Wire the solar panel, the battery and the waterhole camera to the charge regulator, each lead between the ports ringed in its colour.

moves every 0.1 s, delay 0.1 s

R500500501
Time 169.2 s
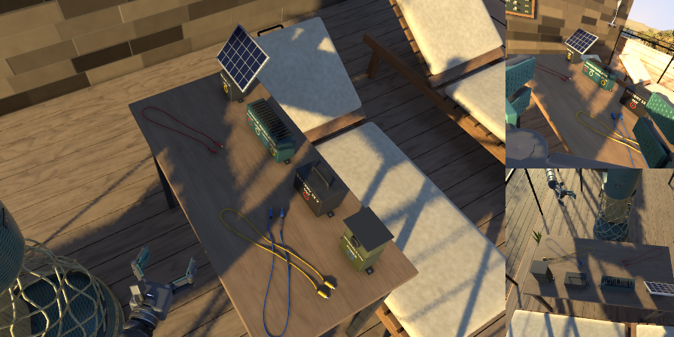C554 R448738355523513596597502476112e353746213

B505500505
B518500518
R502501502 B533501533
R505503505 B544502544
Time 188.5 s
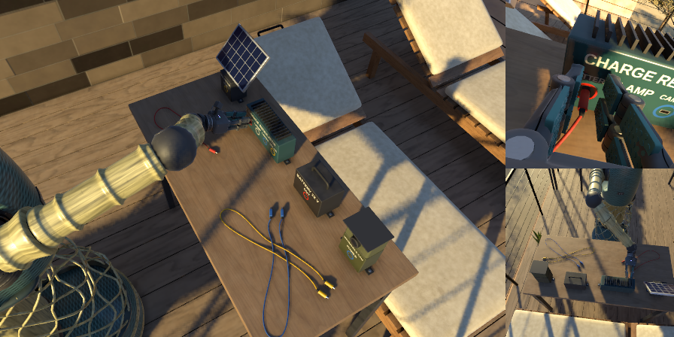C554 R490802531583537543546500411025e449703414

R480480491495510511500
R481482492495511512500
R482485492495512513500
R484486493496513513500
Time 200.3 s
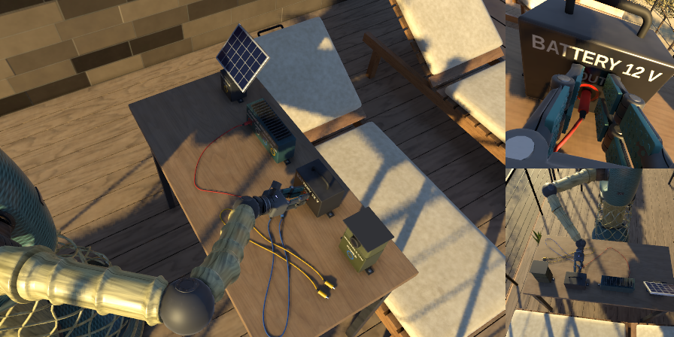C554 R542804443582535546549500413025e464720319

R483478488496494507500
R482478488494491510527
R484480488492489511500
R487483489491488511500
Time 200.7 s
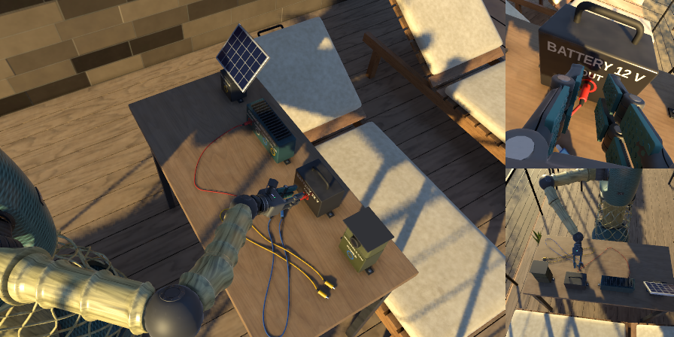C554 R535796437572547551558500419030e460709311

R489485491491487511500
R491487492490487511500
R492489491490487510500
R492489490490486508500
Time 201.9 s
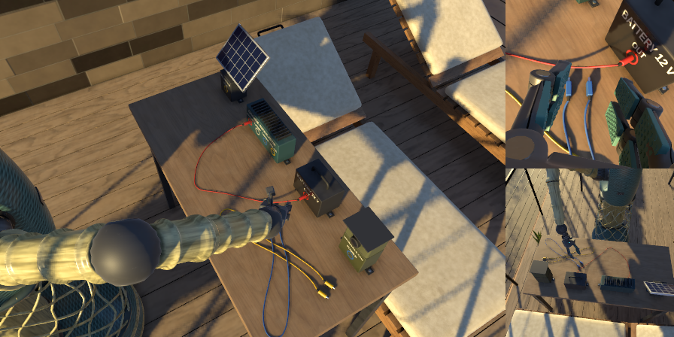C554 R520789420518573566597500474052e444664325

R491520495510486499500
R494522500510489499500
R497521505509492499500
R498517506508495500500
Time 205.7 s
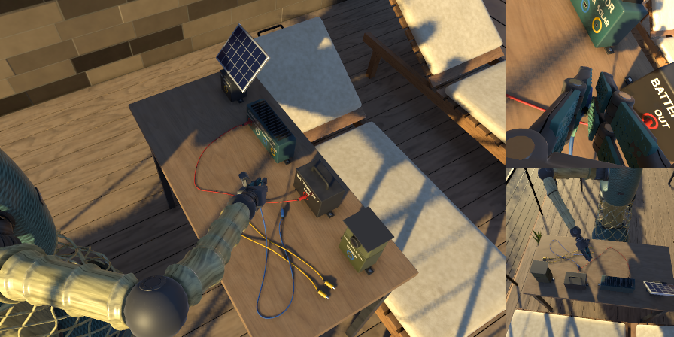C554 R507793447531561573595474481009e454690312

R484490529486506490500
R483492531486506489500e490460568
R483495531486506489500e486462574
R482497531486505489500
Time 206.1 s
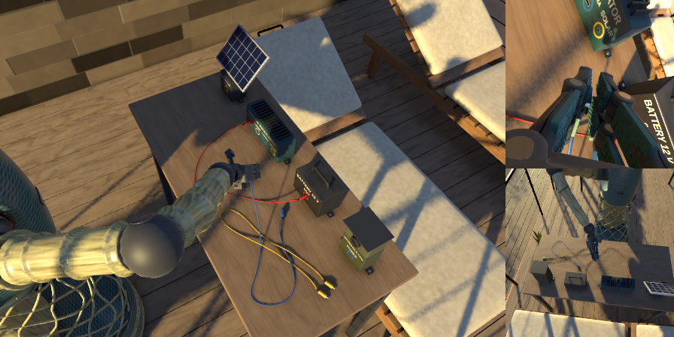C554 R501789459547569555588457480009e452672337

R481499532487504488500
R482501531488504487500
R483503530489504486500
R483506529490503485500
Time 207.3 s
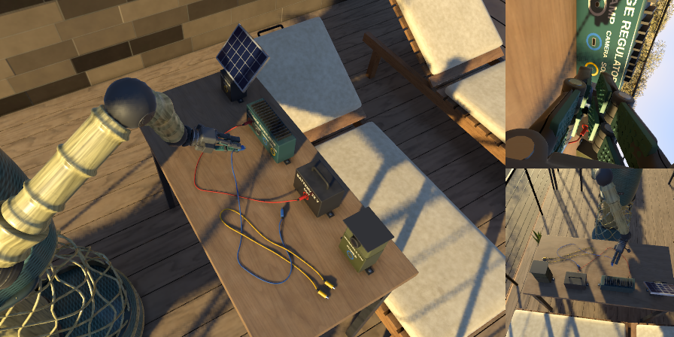C554 R484797495591540515540408501009e428672423

R508516514495503486500e496539531
R509514510497503489500e508537515
R509512506498502491500e507529509
R506506503
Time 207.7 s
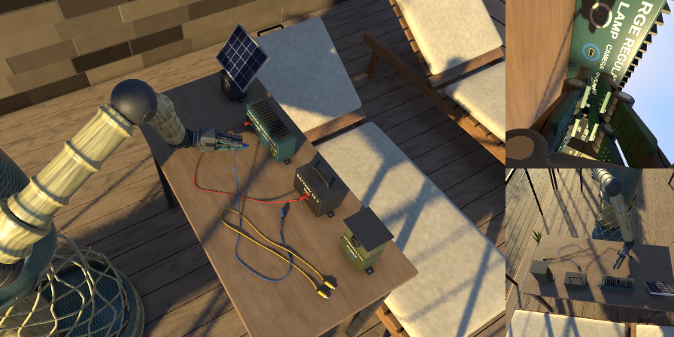C554 R487803501597521508521402506009e426687436

hold
hold
R500500499500500500500
hold
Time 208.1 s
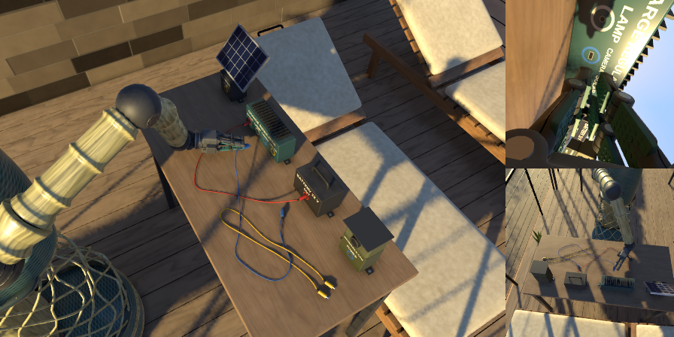C554 R488805502598517507516402507009e426691438

hold
R506503504501498498500
R514508507502496495500e512518497
R519511510503494494500e520526492
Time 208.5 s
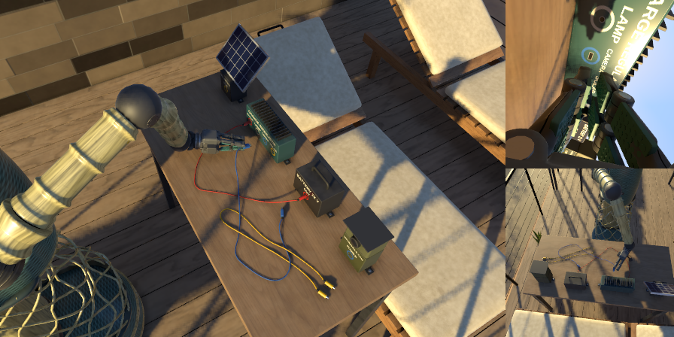C554 R490805503598515508515401507009e426693438

R520510511503494495500e515524495
R517507510502496496500
R514503509502497497500
R511501507
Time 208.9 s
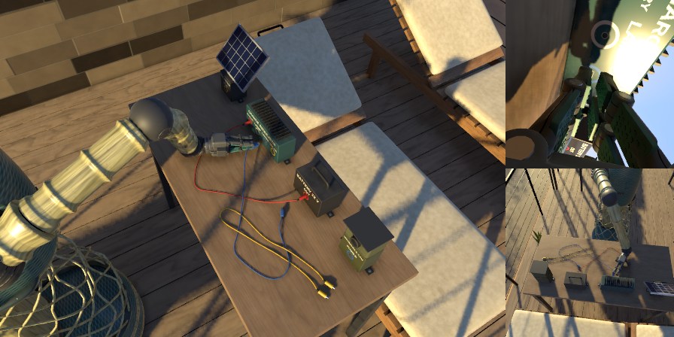C554 R498809507599508515507400504009e432702437

R509501504
R506500503
R504499503
R502498503
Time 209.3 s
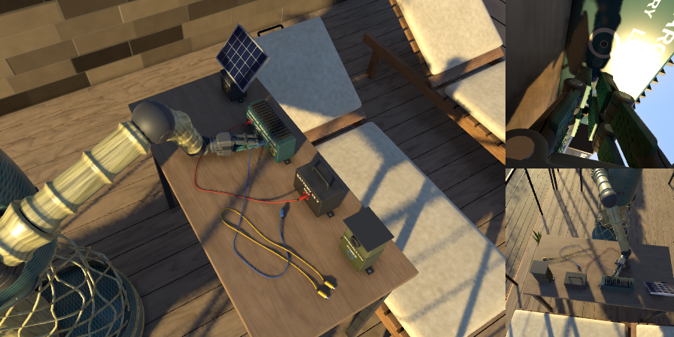C554 R502810509598506517506400503009e433705437

R500498503
R501498500
R503498498
R503500498
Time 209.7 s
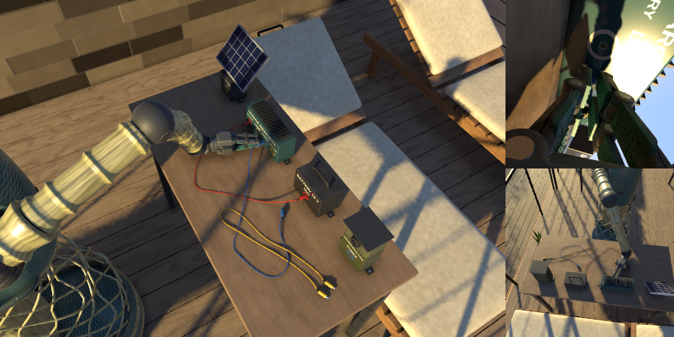C554 R502810510598507516506400503009e433705437

R502502499
R501502502
R500502504
R501501504
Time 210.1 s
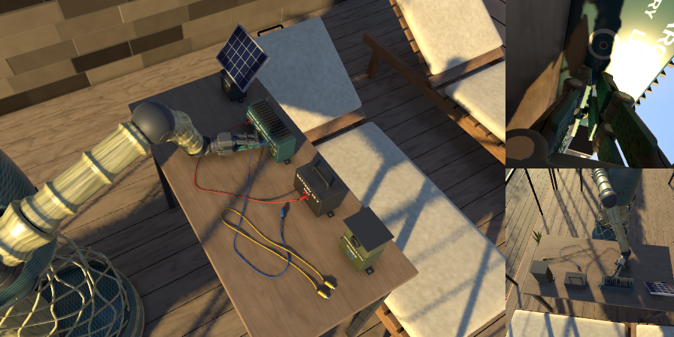C554 R503810510598506517505400503009e433706437

R502499502
R506499503
R509500505
R511500506
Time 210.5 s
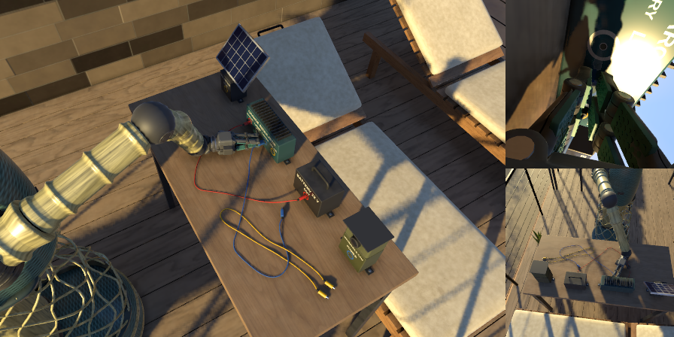C554 R503810510599506516506400503009e433706437

R512499506
R510499505
hold
hold
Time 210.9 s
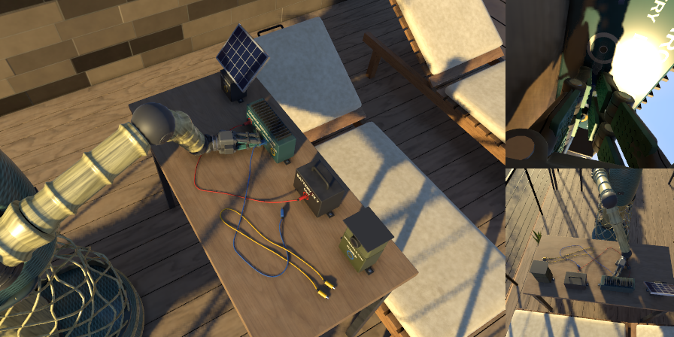C554 R504810511599507515506400503009e433707437

R506499503
R503499501
R501499500
R499499499
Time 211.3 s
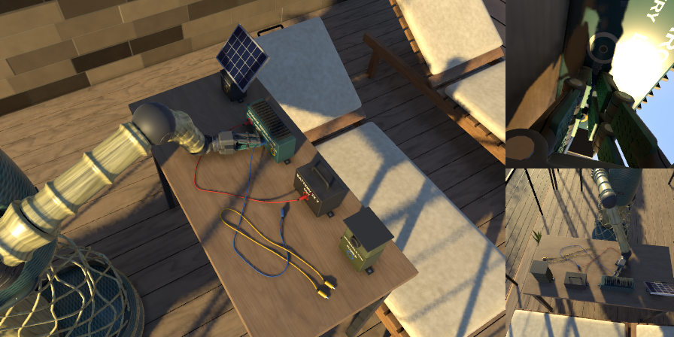C554 R504810511599506516506400503009e433706437

hold
hold
R499499500500500500518
hold
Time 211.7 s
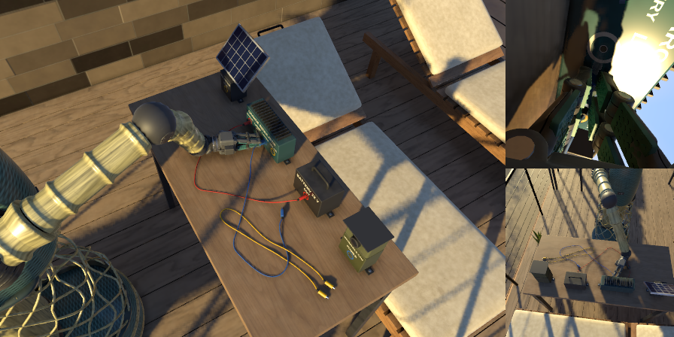C554 R504810510598506517506400503009e434706436

hold
hold
hold
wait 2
R488498500500500501500
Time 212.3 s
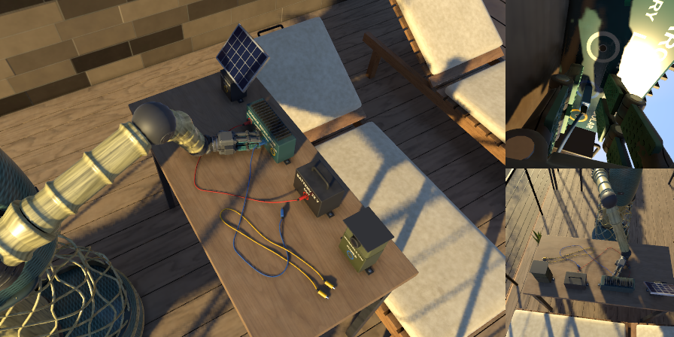C554 R504810510598506517506400503027e434706436

R477495500501501504500
R472488499504503508500
R474484497506505511525
R484482491508508513500
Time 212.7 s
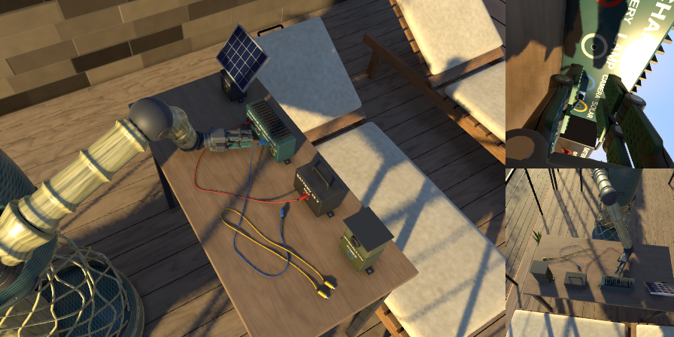C554 R494806510598514514514401499027e433700435

R495483484509510514500
R505484477510511514500
R511486472509511513500
R515487469509512512500
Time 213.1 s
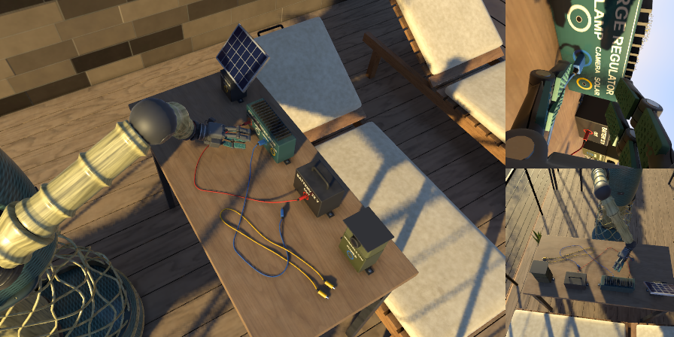C554 R493799502595532504532407482052e438690424

R517488466509513512500e517486462
R518489465509513511500
R519489464509514511500
R520490464509514511500
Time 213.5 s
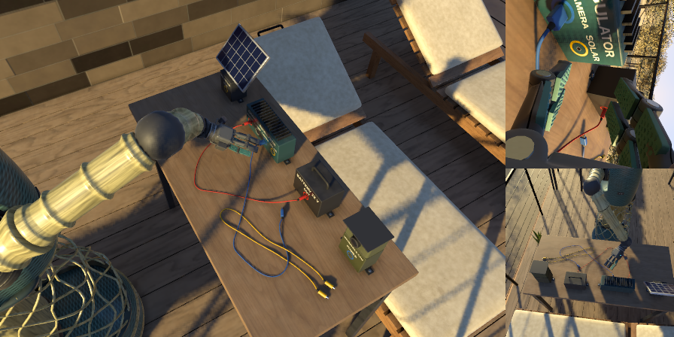C554 R500794487587548492542417463052e445684407

R521491463509514510500
R521492462509514509500
R521492461510515508500
R521492460510515506500
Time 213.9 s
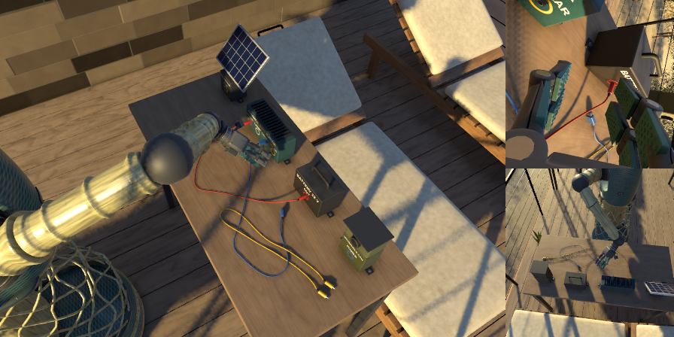C554 R509791471577562483543430443052e452682389

R521493460510516506500
R520495460510516505500
R521496459510516504500
R521497457510516502500
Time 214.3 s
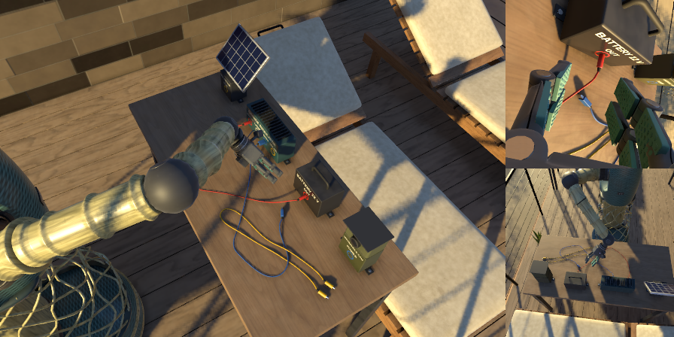C554 R518788453566571476532444423052e456682371

R520497457510516501500
R519498457510516500500
R519499457510516499500
R519500457509517498500
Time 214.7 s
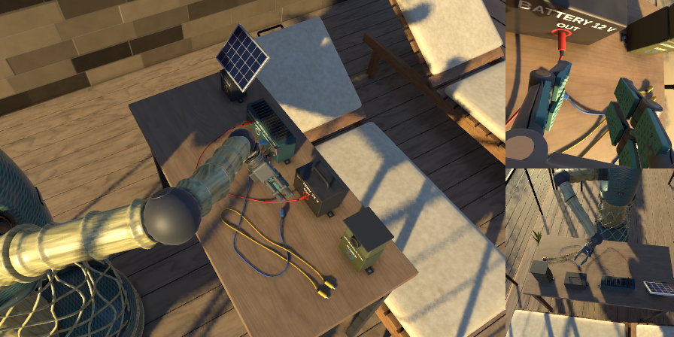C554 R527787434559576473513458410052e458683353

R519501457509517496500
R518503456509516495500
R517504456508516494500
R517504456508516493500
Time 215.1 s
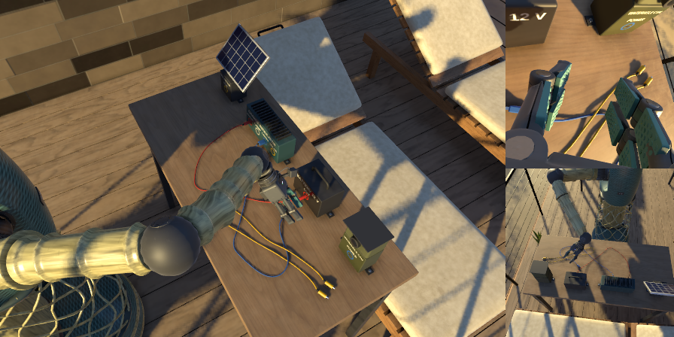C554 R535788415556577469487471405052e458686338

R516505457507516492500
R516507457506516491500
R516508458506515490500
R517510459505515489500
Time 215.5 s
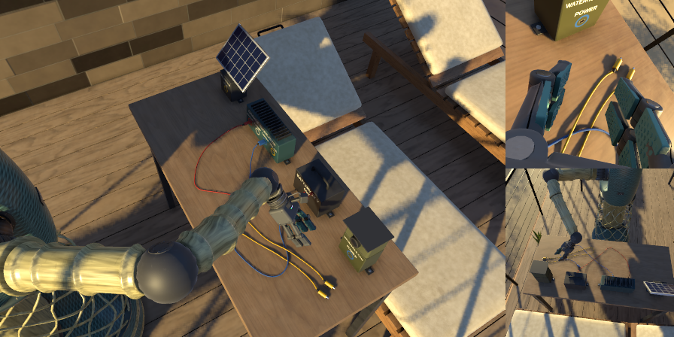C554 R542791396558573464462485409052e458689326

R516512461503515489500
R515515466501513488500e504516493
R514518471499511488500
R511518480498508490500
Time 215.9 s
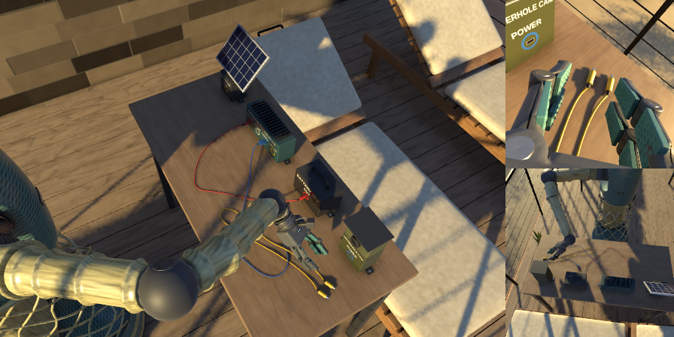C554 R549797379561565454442497418052e458695320

R507515489497505492500
R503507496497503495500
hold
hold
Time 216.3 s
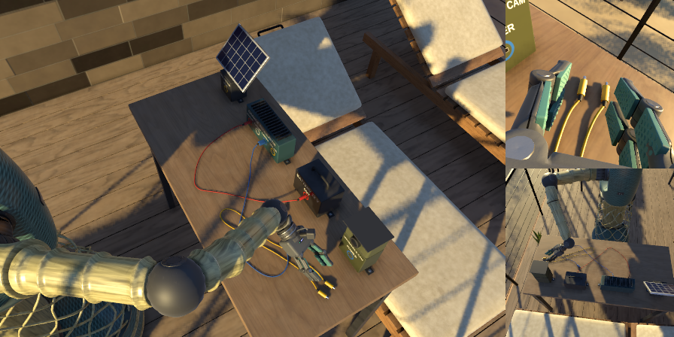C554 R552802375563557448436500423052e460700323

hold
R504503498497500497476
R509507495494499493500
R512511493492499491500
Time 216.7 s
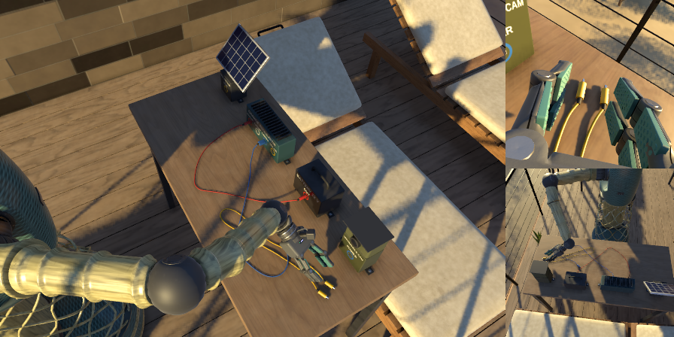C554 R553803374565554446436500423044e461700324

R513514492492500490500
R510516494493500491500
R506515497494499493500
R503512498496499495500
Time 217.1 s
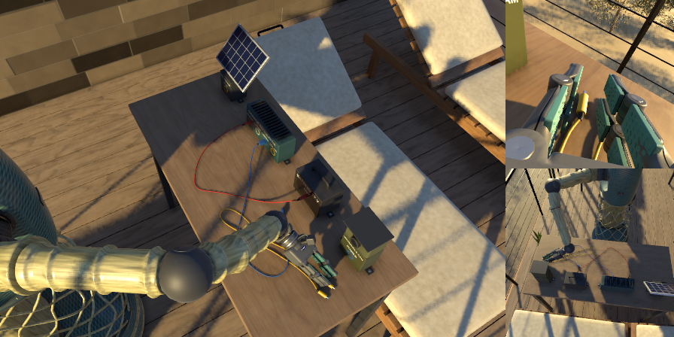C554 R558810371571539442437500423028e464706332

R501508499498500497500
R500504500
hold
hold
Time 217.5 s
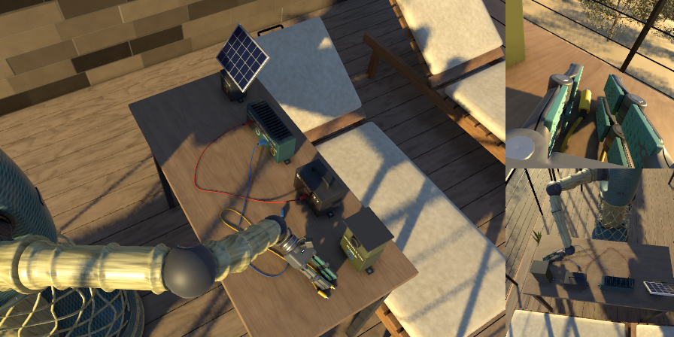C554 R559813370573534441437500422028e465709335

R499499500500500500472
hold
hold
hold
hold
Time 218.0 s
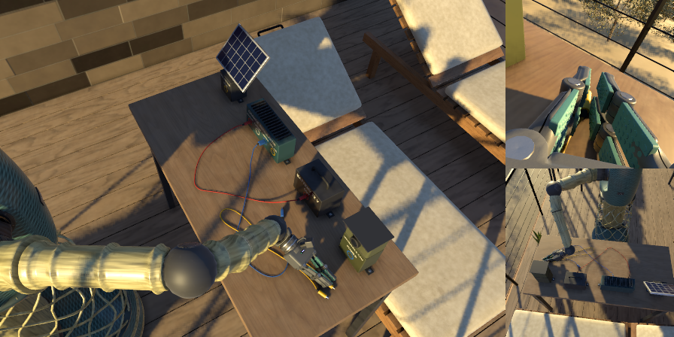C554 R559813370573534441437500422011e465709335

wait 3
R497490505502499502500
R495480510503497504500
R490472518505495507500
R485470526506492509500
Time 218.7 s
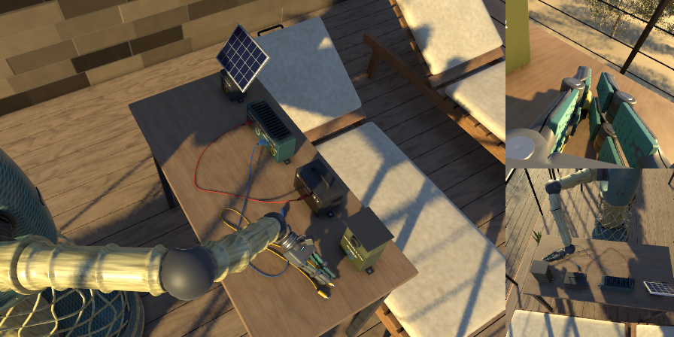C554 R558809372573538443439500421011e464706333

R481471533507490510500
R478474537507489511500
R476477541507488513500
R475481542506487513500
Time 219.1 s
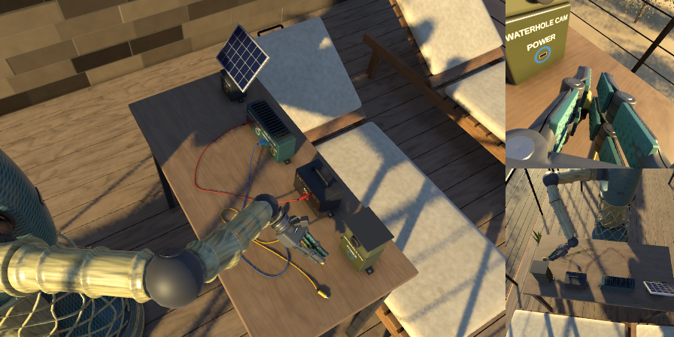C554 R550797385574553458450500413011e460695325

R475485544505486512500
R475487545505486512500
R474489546504486512500
R473491547503486510500
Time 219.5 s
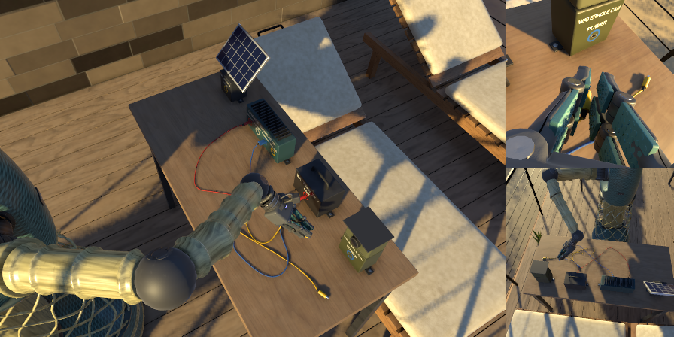C554 R540790404569569477469500405011e457689323

R472494548502486508500
R472497547501486507500
R472499547501486505500
R471501546501486503500
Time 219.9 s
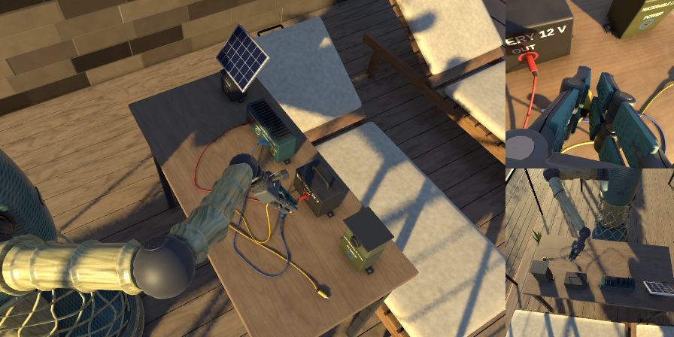C554 R528787425563578493489500401011e457686328

R471503546500486501500
R471505546500487499500
R471506546501487497500
R471508544501487496500
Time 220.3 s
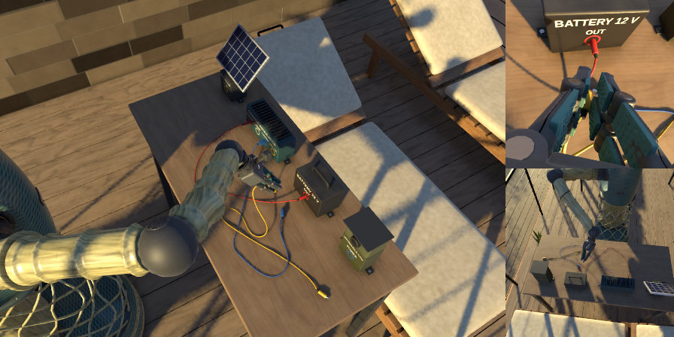C554 R516788445562579505509500400011e458684339

R471510544502487495500
R473511545502487494500
R476513545503486492500
R480516544504486490500
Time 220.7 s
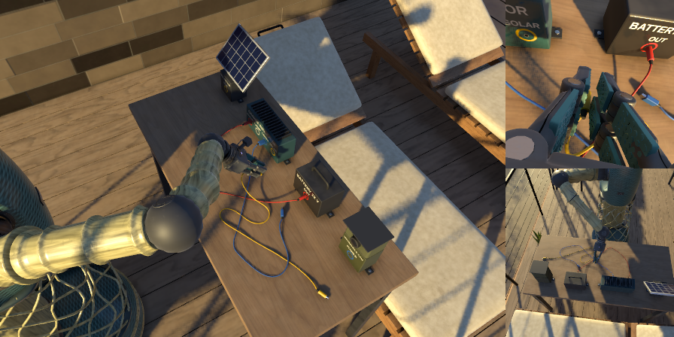C554 R504792465565574519529500404011e459686352

R489518538505488489500
R497518530506490489500
R503515520506492490500
R506511511505495492500
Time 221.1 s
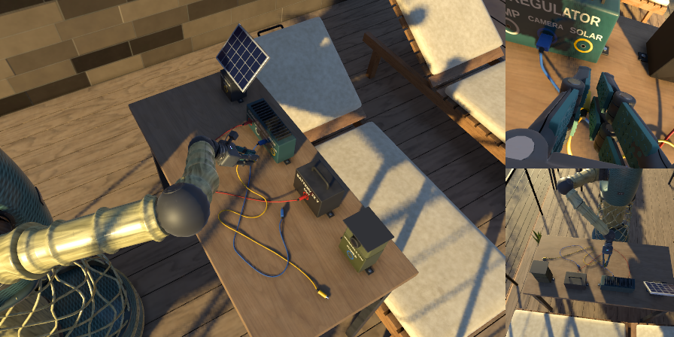C554 R498800481570562535545500411011e462694363

R505506504
hold
hold
hold
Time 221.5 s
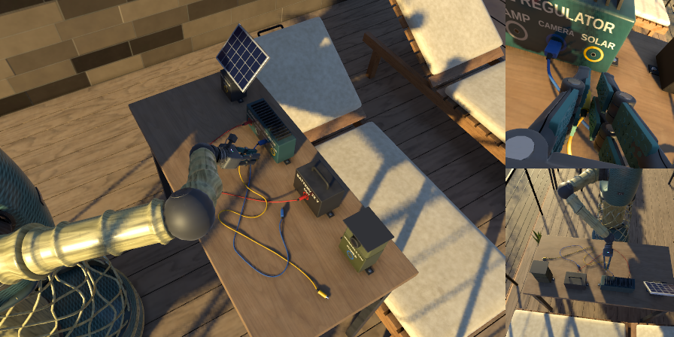C554 R500803485573555541549500413011e464700364

hold
hold
R501500500
hold
hold
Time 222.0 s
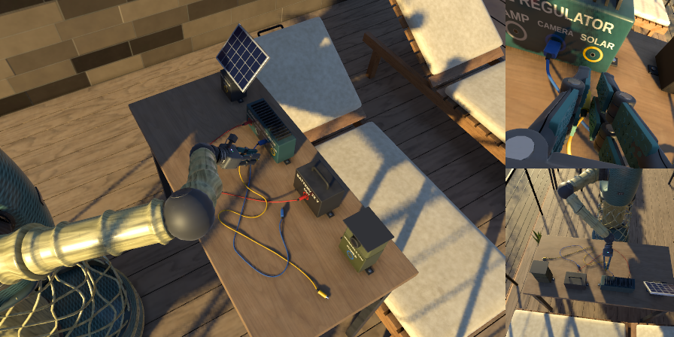C554 R500803484573555541549500413011e464700364

hold
R505500503503500495500
R511502507505500491500
R516504511506500489500
R518504512507500488500
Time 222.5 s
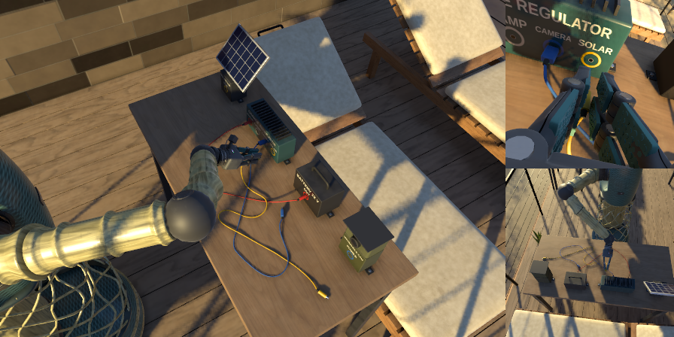C554 R503803486576549543549500413011e464704364

R515503510505500491500
R512502508503500495500
R510500506
R507500504501500499500
